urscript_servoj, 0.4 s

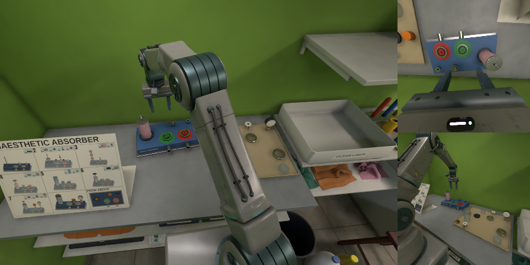R joints -20 41 1 70 0 68 16, 641 211 209, 0 0 -100, -8 100 0, 61. Torso joints 591. Base. Camera 2 138 722, 67 -10 -73, -15 -99 0
servoj([-0.3442, 0.7138, 0.0095, 1.2291, -0.0086, 1.1949, 0.2751])
rq_move(114)
set_torso([0.591])
set_base([0.000, 0.000, 0.0000])

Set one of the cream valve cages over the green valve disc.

servoj([-0.1850, 0.6666, -0.0014, 1.3831, 0.0001, 1.0877, 0.1126])
set_base([0.000, 0.000, 0.0003])
